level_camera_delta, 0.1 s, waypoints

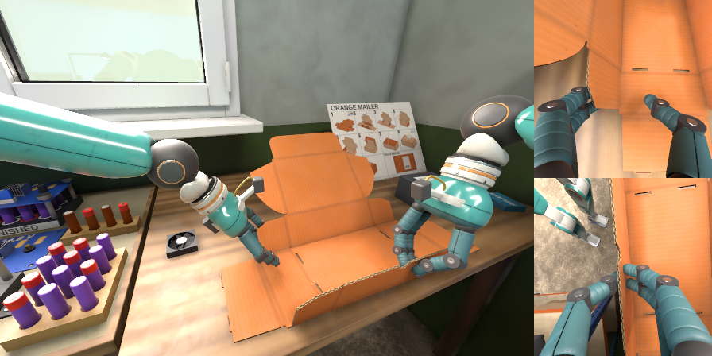R 242 262 249, -32 93 -17, -30 7 95, 0, tips 0 -7 145, 12 7 146, -12 10 146. L -2 288 322, 57 80 19, 31 0 -95, 59, tips 0 39 146, 12 -38 146, -12 -37 147. Base. Head 9 24. Camera 318, 0 40 92, 100 0 0

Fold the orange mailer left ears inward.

R498510508507497502500t500521487i500485492m500483492 L510490480500500500499t500500499i500500500m500500500 B500500500
